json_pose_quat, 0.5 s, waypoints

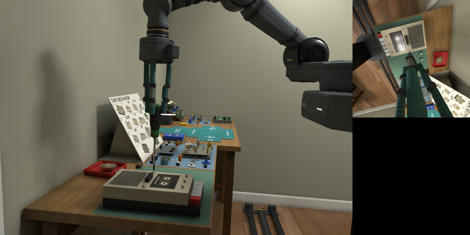R 584 17 261, 2 3 -100, 87 48 3, 39. Base. Camera 399 845 350, 14 -98 -13, -99 -15 3
{"arm": {"position": [0.584, 0.017, 0.261], "rotation": [0.001, -0.508, -0.861, -0.017], "gripper": 0.039}, "base": [0.000, 0.000, 0.000]}

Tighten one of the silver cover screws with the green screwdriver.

{"arm": {"position": [0.588, 0.016, 0.251], "rotation": [-0.002, -0.666, -0.746, -0.017], "gripper": 0.014}}
